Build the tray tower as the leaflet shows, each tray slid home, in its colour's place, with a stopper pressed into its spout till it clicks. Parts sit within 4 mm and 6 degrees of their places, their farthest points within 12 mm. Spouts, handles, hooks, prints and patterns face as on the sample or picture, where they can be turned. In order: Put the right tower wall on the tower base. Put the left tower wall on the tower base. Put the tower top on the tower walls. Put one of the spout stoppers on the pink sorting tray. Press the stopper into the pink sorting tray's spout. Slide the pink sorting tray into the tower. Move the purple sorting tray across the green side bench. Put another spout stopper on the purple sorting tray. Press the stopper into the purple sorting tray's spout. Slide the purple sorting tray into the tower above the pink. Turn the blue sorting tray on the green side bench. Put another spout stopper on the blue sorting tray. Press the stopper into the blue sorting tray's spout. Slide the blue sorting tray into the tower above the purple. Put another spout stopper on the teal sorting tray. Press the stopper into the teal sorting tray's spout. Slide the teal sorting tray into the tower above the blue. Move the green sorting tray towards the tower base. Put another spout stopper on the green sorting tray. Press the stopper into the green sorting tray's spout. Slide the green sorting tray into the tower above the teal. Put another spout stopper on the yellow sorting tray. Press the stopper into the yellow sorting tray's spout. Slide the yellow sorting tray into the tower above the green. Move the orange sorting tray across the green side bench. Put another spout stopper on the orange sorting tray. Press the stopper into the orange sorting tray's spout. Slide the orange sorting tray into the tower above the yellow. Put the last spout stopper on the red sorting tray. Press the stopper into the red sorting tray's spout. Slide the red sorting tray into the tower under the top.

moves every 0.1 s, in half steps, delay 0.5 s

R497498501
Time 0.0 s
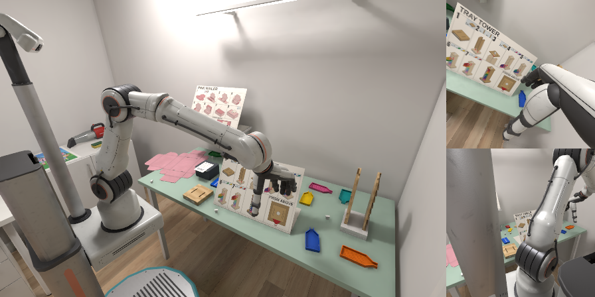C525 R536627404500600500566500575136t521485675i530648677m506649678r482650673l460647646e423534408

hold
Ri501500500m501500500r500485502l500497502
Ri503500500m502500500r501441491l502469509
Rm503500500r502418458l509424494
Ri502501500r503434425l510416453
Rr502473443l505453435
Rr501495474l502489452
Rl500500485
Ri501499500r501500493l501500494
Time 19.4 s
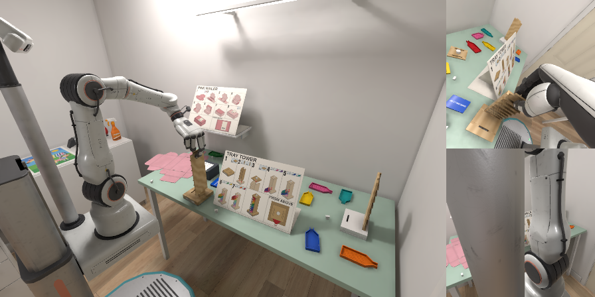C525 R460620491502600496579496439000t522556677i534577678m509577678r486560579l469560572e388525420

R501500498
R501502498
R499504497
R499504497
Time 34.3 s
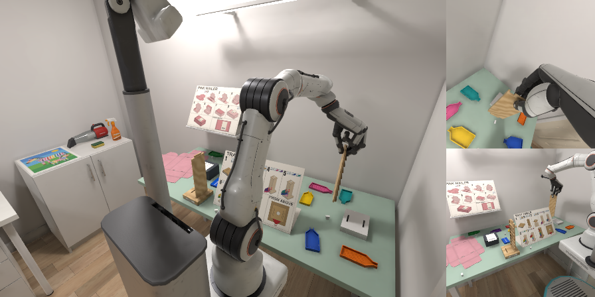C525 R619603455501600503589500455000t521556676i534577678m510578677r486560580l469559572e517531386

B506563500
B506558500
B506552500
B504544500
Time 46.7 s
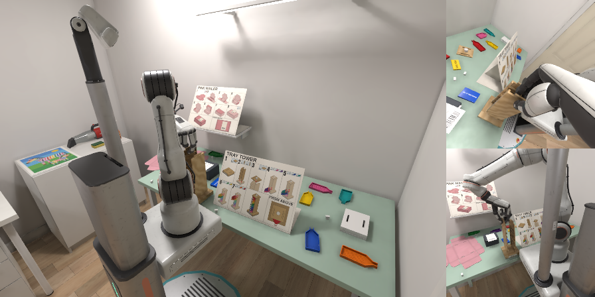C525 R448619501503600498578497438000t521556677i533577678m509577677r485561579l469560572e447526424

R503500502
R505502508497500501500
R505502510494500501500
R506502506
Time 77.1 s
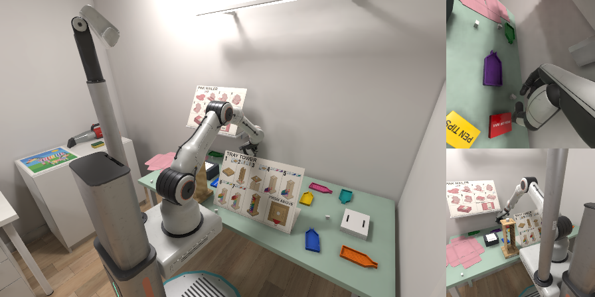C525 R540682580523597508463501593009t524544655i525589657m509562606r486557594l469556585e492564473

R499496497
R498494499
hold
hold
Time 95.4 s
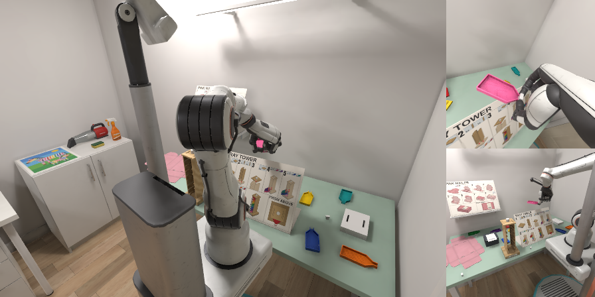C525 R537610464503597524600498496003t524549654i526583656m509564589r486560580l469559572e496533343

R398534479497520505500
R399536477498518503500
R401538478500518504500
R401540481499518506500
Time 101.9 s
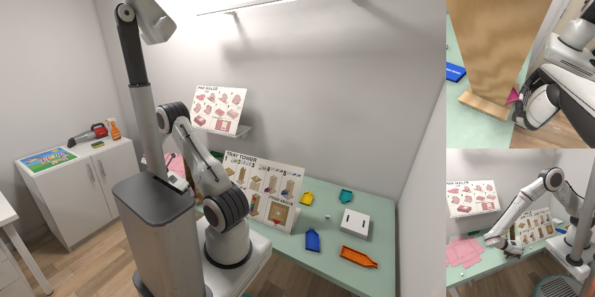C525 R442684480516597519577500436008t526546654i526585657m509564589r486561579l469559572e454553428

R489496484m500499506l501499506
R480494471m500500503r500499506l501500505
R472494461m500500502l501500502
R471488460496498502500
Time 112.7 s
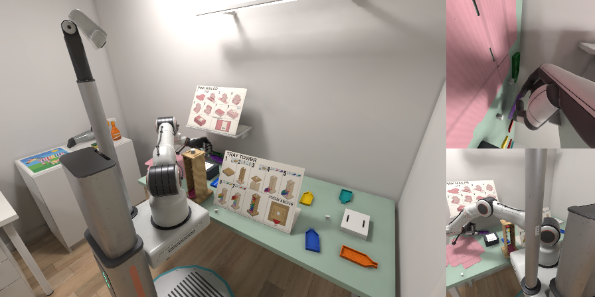C525 R463677601577553465541500591002t524549654i526582656m509563590r486560580l469559573e420586504

R416468443498466499500t501507497i501492496
R424470433500468500500t502509496i502491495
R427470428499468502500t501510496i502490495
R437474428499470502500t501512495i502488494
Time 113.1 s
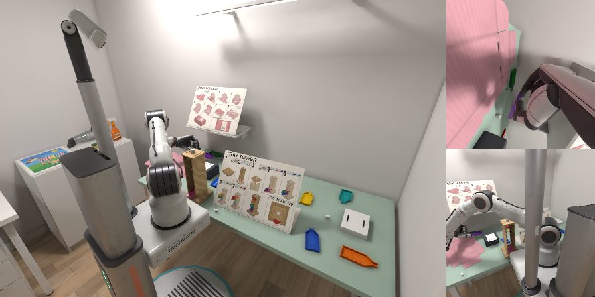C525 R442670598585550483520500598003t524549654i526583656m509564589r485561579l469560572e411573496

R446476431499474502500t501513494i502487493
R462484448499482502500t502513494
R476490466497490501500
R491496485
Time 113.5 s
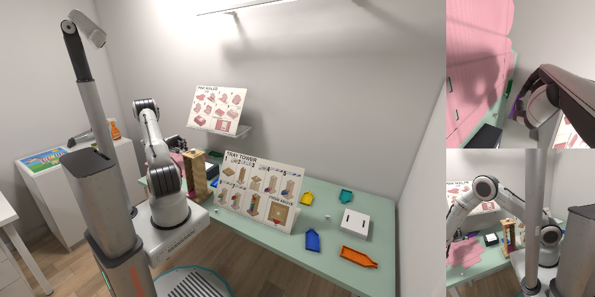C525 R426664588587549504496499600003t525549654i526582656m509564589r485561579l469560572e408560485

R499498494t501511495i502489494
R503498499499502502500t501510496i502490495
Rt501505498i501494498
Ri501495498
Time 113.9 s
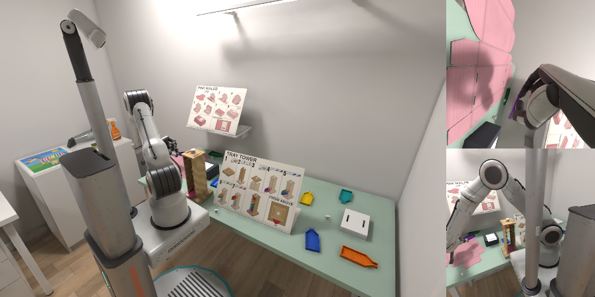C525 R414660576584550520477499597003t524549654i526582656m509564589r485561579l469560572e407548472

hold
hold
hold
R503498499
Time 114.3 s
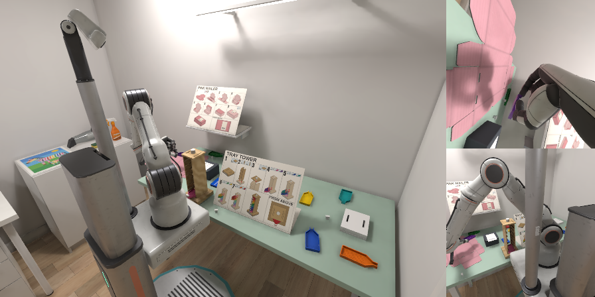C525 R414660574584551520477500597003t524549654i526583656m509564589r485561579l469560572e407546471

hold
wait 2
B499496500
B494486500
R502498497 B488473500
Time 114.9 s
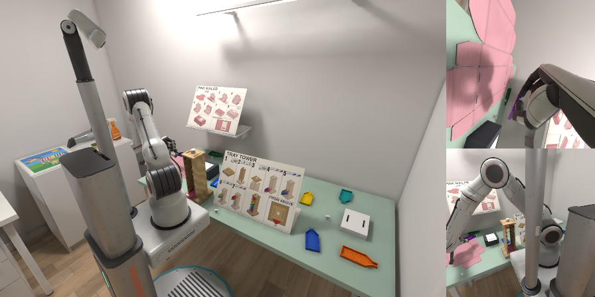C525 R414660575584551519477500597003t525549654i526583657m509564589r485561579l469560572e407546471

Ri501494497 B484460500
B481452500
B479449500
B479450501
B481456501
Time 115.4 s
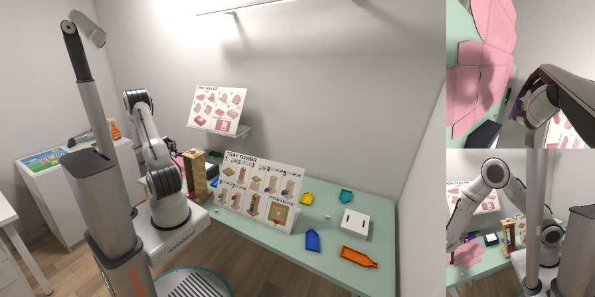C525 R416660571584551519477501597003t525549654i526583657m509564589r485561579l469560572e410546465

B485466500
B491477500
hold
R501502503500500500500
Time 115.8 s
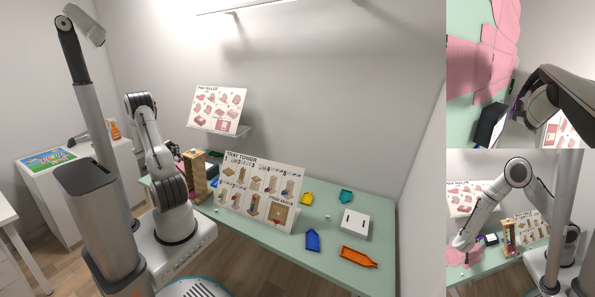C525 R426660550584551519477500597003t525548654i526583656m509564589r485561579l469560572e421546444

hold
R502498497
hold
hold
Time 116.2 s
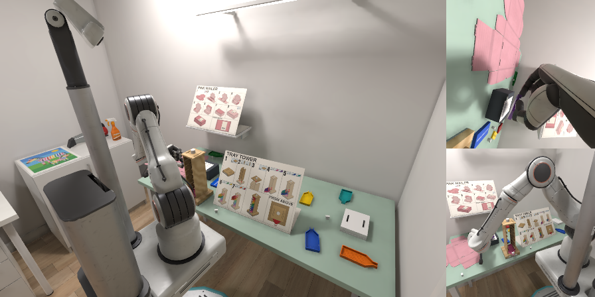C525 R432660537584551520477500597003t525548654i526583656m509564589r485561579l469560572e425547434

hold
R500498496
R493498481500498500500
R484498466500494500500
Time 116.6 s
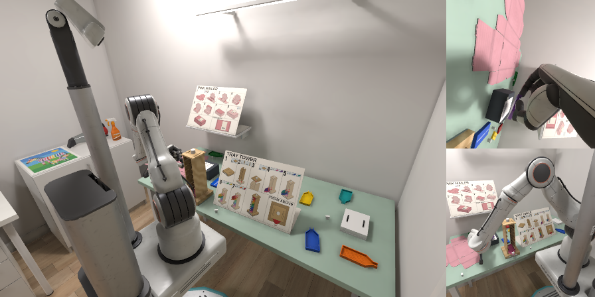C525 R432660538584551520477500597003t525548654i526583656m509564589r485561579l469560572e425546434

R474498448500490500500
R467504432500488500500
R467514428500488500500t500506498
R473528431499490502500t500507497i501492496
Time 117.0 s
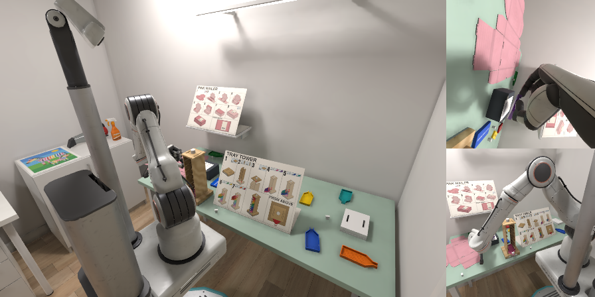C525 R432660537584551520477500597003t525548654i526583656m509564589r485561579l469560572e425546434

R482548446498488503500t501509496i502491495
R493566462498488503500t501510496i502489495
R503574480496488502500t501512495i502488494
R508570491497488505500t502513494i503487493
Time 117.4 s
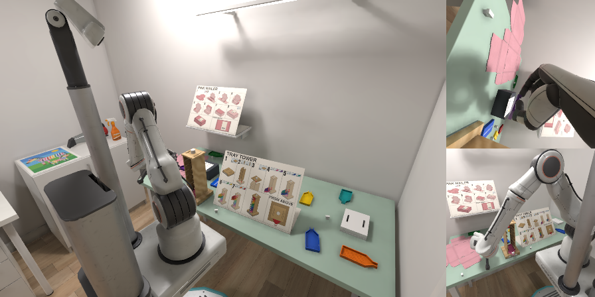C525 R425661525582551527469500595003t525548654i526583656m509564589r485561579l469560572e425543427

R509554496497490505500
R507536497498492503500t502513495i502487493
R502518497
R501504498t501511496i501489494
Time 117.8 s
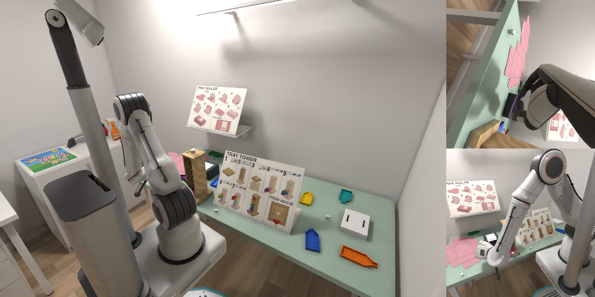C525 R421675515578552535459500591003t524549654i526582656m509564589r485561579l469560572e419545427

Rt501507498i501493497
Rt501505498i501495497
hold
R499508502500498500500
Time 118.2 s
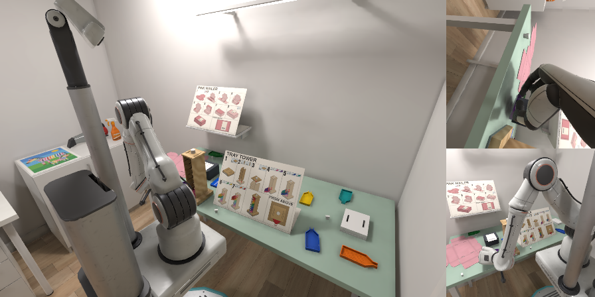C525 R422683515574554539454500589003t524549654i526582656m509564589r485561579l469560572e418548431

R498516503
R499520502
R500518500
R501516498
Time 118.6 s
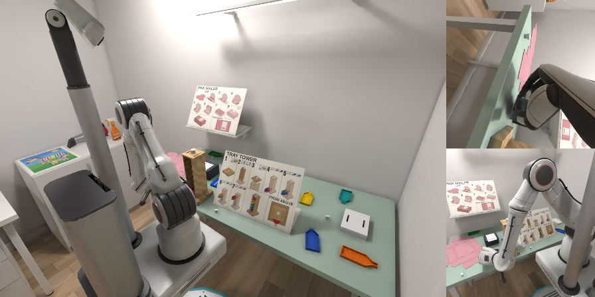C525 R422684515574555539454500589003t524548654i526583656m509564589r485561579l469560572e418549431

R501514498t501504498i501496498
R500508500t500501500i500498500
Rt500499500i500501500
R501500498t500499500
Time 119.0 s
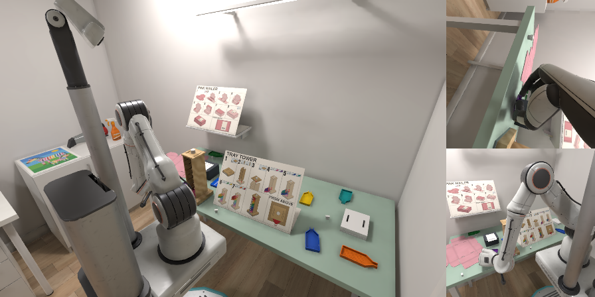C525 R422688516574554539453500588004t524548654i526583656m509564589r485561579l469560572e416552434

Rt500498500i500502500
Rt500498500i500502500
Rt500495500i499505500m500499503r500499502l500499502
Rt500497500i499505500m500499508
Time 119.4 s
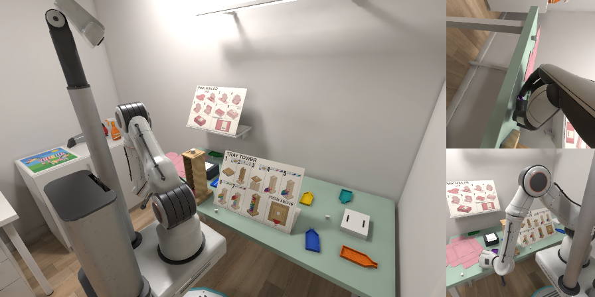C525 R422690516574554539453500588005t524548654i525583657m509564589r485561579l469560572e415553435

Rm500499508r500497508l501497507
Rm500500509r500498506l502496506
R501490498t500498501i500502500m500499508r501496506l501498507
R501472498m500500503r501498505l501500505
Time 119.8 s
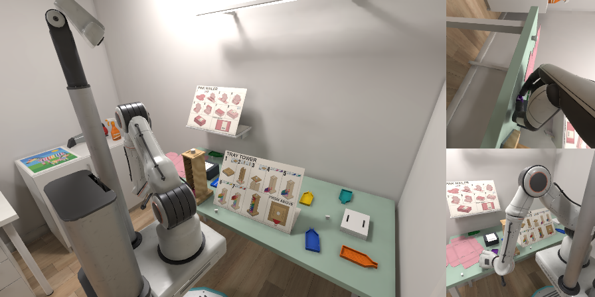C525 R422690516574555539453500588010t524544654i525587656m509564590r485561580l468559572e415553435

R500460500498502503500t500499500m500500503r500499504
R498458503496508510500m500500503l501500502
R493460507493514515500r500501502l500500502
R483462513491518518500r500501502
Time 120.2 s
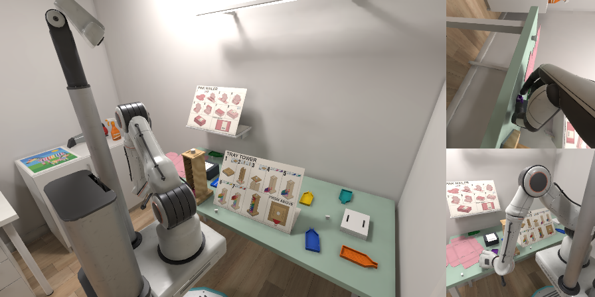C525 R422690516574555539453500588013t524542654i525591657m509563600r486558587l469555579e415553435

R471468517491522522500r500501502
R463478517491524525500
R459484519491524525500
R458488521493522526500
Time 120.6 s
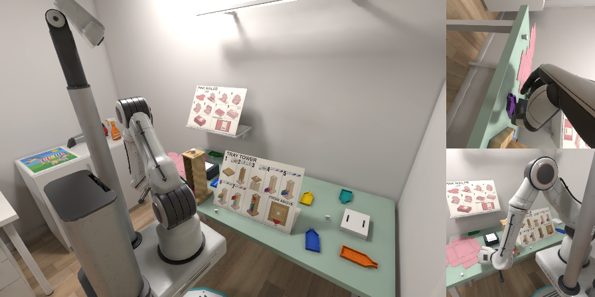C525 R421681516572560534458500591015t524541654i525592657m509562605r486556592l470556584e420546430

R460490522496522526500
R461492521497524527500
R459494519496524528500
R461496518497522527500
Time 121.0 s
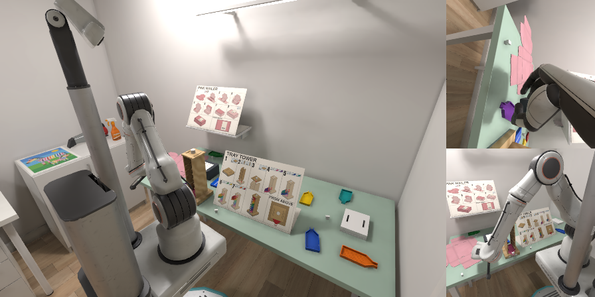C525 R412677519565574517474500597015t524541654i525592657m509562605r486557594l469556585e422544428

R462496519499522528500
R462498519502522527500
R462498519502522527500
R464502515502522527500
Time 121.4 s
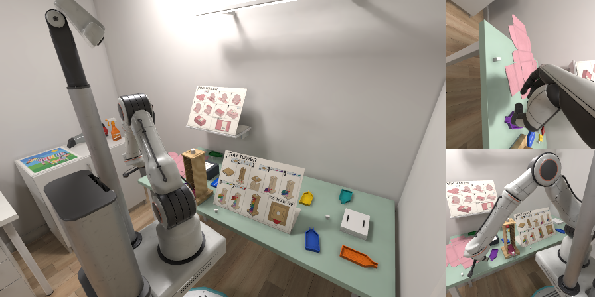C525 R404676523552585505490500599015t524541654i525592657m509562605r486557594l469556585e422545429

R463502517504524528500
R462504516506524528500
R465508514507522526500
R470516510507520523500
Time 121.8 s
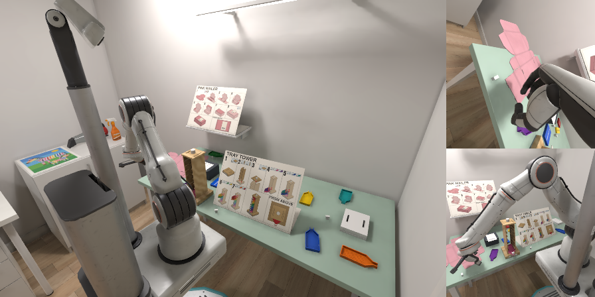C525 R392677528532595497509500600015t524541654i525592657m509562605r486557594l469556585e421547432

R479516508507516519500
R486512503506512513500
R494508501504506509500
R498504499502502504500
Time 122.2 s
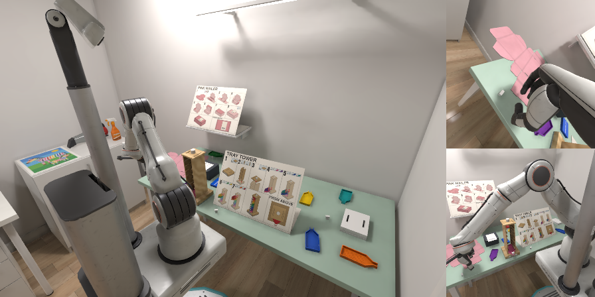C525 R383679531511599496527501596015t524541654i525592657m509562605r486557594l469556585e420550434

hold
R501498498
hold
R497504501
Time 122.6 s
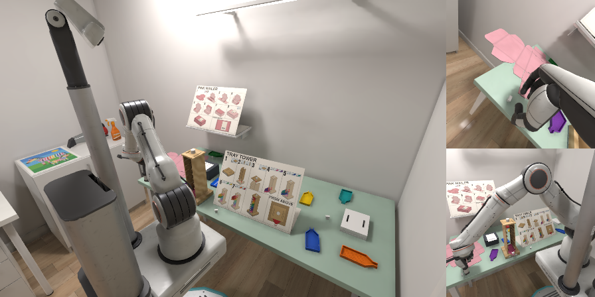C525 R378682533500600500536500593015t524541654i525592657m509562605r486557594l469556585e419551436

R491516504
R485526505500502500500t500501500i500499500
R485526505t500503499i500496499m500500498r500500498l501500498
R488522504t500501500i500499500m499500500r499500500l501500500
R494518501t500503500i500497499m500500499r500500499l500500499
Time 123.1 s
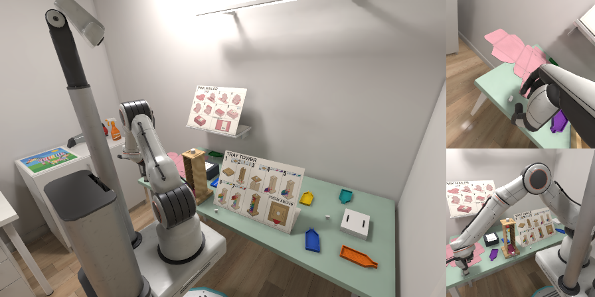C525 R378682533500600500537500593015t524541654i525592657m509562605r486557594l469556585e419551436

R497512501t500503500i500496500m500500501r500500501l500500501
Rt500503500i500495500m500500501
R501502498t500503500i501496500
Rt500503500i501495500
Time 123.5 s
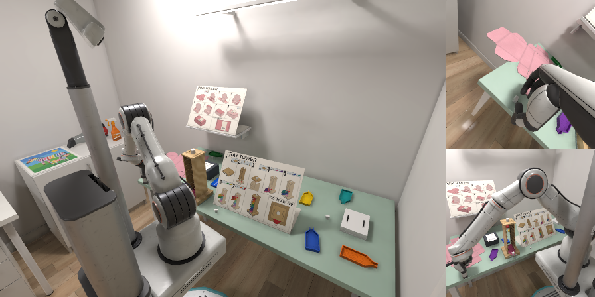C525 R375687534500600500537500593013t524542654i525591656m509562605r486557593l470556585e416556438

Ri501495500
Rt500499500i500499500
Rt500501499i500499499r500500499l500500499
R503488499t500504498i500497497m500500496r500501496l501500496
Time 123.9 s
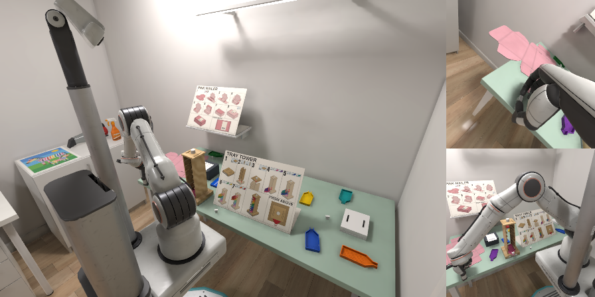C525 R374690535500600500537500593007t524546654i525587657m509562605r486557594l470556585e414558439

R503470499500502500500t501506498i501494497r500500496
R504460498500508500500i501495498m500500495r500500496l501501496
R505466496500516500500t501506498i501495498m500500495r500500496l501501496
R508472495500524500500i501494498m500500496r500500496
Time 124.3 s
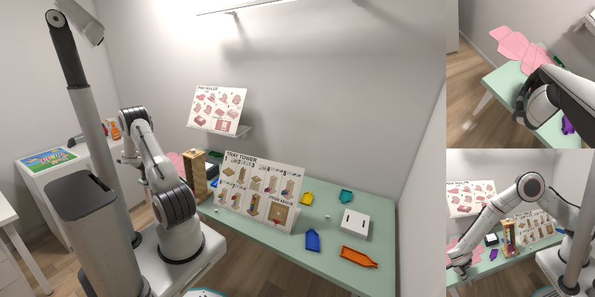C525 R374690534500600500537500593005t524546654i526584657m509562605r486557594l470556585e414558439

R515476495500530500500m500500496r500501496l500501497
R521478492500534500500m500500496r500501496l500501497
R526480488498536499500m500500496r499501496l500501497
R526484488498538499500m500500496r499501497l500501497
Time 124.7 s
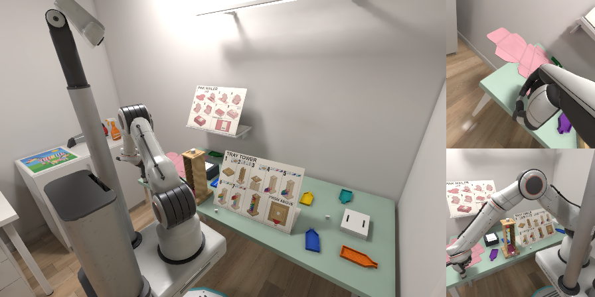C525 R375684534500600500541500591003t525548654i526583656m509562600r486557588l470557580e415555437

R528486489498538499500
R531490489499536497500m500501497r500502498l500501498
R531490489499536497500
R531490489500538500500
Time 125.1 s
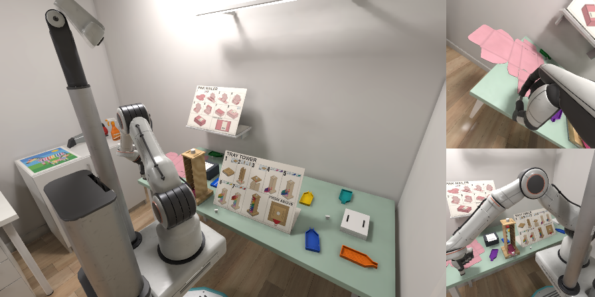C525 R378680533499600500559500581003t525548654i526582656m509562595r486558584l470558576e415555437

R532492490500538500500m500501499r499502499
R534494488498538499500
R534496488498536499500
R532496490498536499500
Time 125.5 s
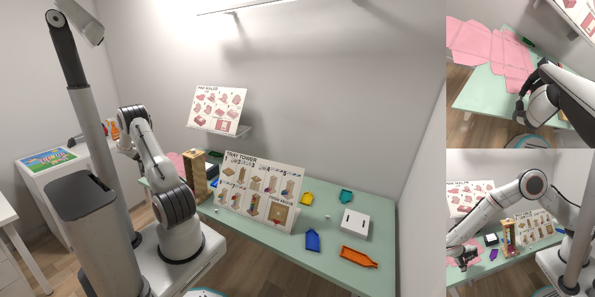C525 R385677531500600500581500558003t525548654i526582656m509563590r486559580l469559573e414557438

R534496488498536499500
R534496488500536500500
R534498488500538500500
R534500488498536499500
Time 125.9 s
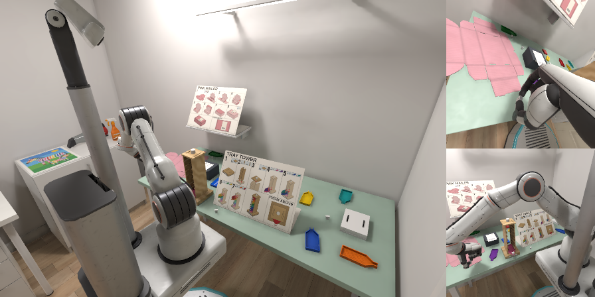C525 R391675528499600500595500532003t525548654i526582656m509564589r485561579l469560572e415558441

R534500488498536499500
R532500487500538500500
R532502487500538500500
R534504488498536499500
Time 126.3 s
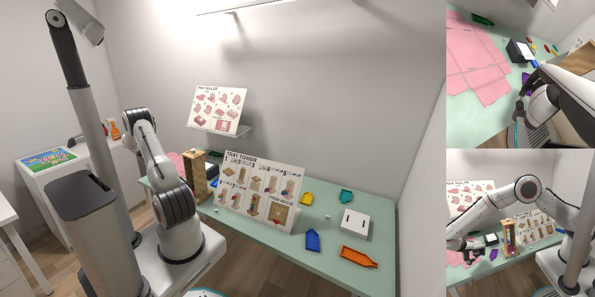C525 R398675526499600501600501505003t525548654i526582656m509564589r485561579l469560572e417560444

R532504487498536499500
R532506487500538500500
R532506487500538500500
R532508487500536500500
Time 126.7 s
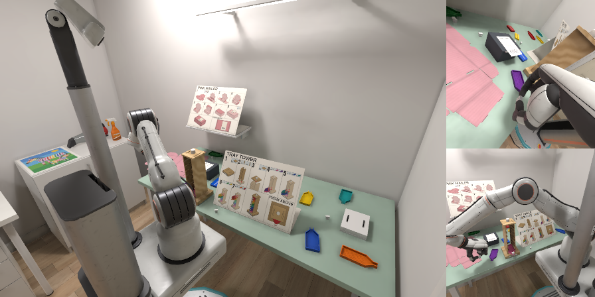C525 R405675523500600501597501476003t525548654i526582656m509564589r485561579l469560572e419563447

R530510486499536502500
R529510488499536502500
R531512489498536499500
R527512486498534499500
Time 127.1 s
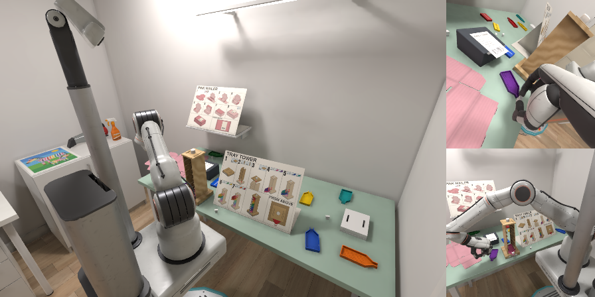C525 R412676521500600501586500449003t525548654i526582656m509564589r485561579l469560572e423565451

R524514489500534500500
R521510489500528500500
R517508492499520502500
R509504494499512502500
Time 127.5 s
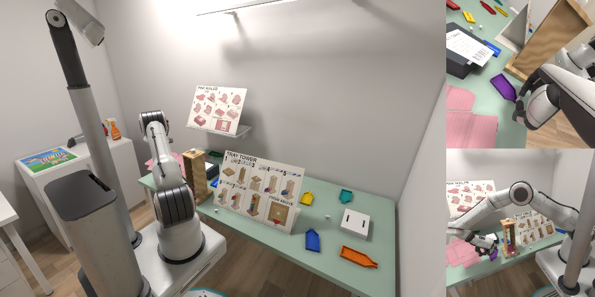C525 R418678519500600501571501430003t525548654i526582656m509564589r485561579l469560572e427566454

hold
hold
R501498498
hold
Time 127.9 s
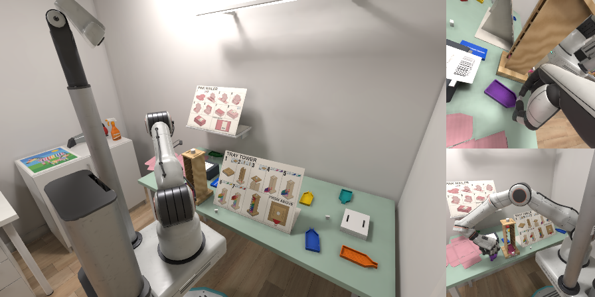C525 R423682517500600500552500414003t525548654i526582656m509564589r485561579l469560572e431568457

R498508496
R492522495502502501500
R487528494
R485520493
R483510489500502500500
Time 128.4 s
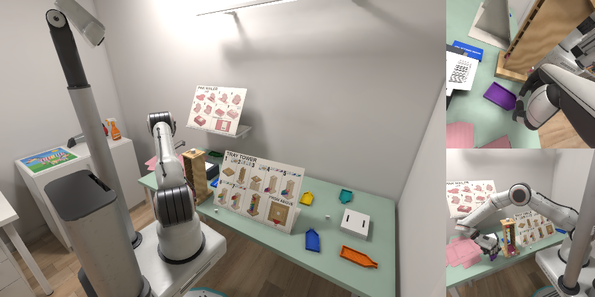C525 R424682516500600499547500412003t525548654i526582656m509564589r485561579l469560572e432568457

R482502487
R486500491
R493504496
R499506497t500503499i500497499
